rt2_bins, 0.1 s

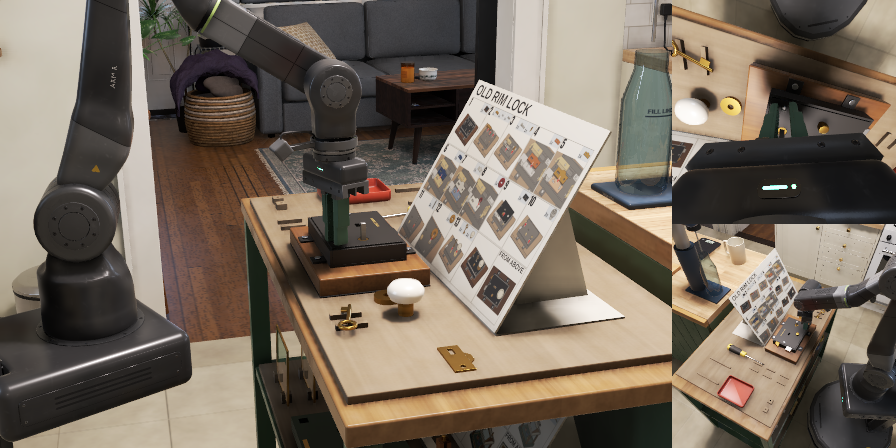R 367 -241 86, 0 -1 -100, 7 100 -1, 14. Base. Camera -429 -1302 542, 57 76 -31, 80 -61 -2

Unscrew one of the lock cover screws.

0 128 128 128 128 128 128 254 128 128 128
